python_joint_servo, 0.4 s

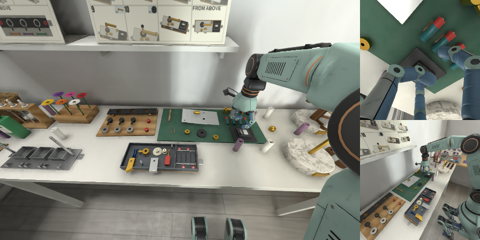R joints 4 10 85 2 72 71, 510 -30 63, -1 1 -100, 25 -97 -1, 50, tips 0 17 118, 35 20 147, -36 21 146. Torso joints 22. Base. Head 3 45. Camera 103 214 468, 70 3 -71, 5 -100 0
arm.servo_j([0.071, 0.174, 1.481, 0.026, 1.249, 1.242])
arm.gripper.move(0.050)
arm.move_thumb(0.000, 0.017, 0.118)
arm.move_index(0.035, 0.020, 0.147)
arm.move_middle(-0.036, 0.021, 0.146)
torso.move(0.022)
base.move(0.000, 0.000, 0.000)
head.move(0.046, 0.791)

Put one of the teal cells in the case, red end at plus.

arm.servo_j([0.167, 0.306, 1.307, 0.040, 1.288, 1.362])
arm.gripper.move(0.051)
arm.move_thumb(0.000, 0.017, 0.119)
arm.move_middle(-0.036, 0.020, 0.146)
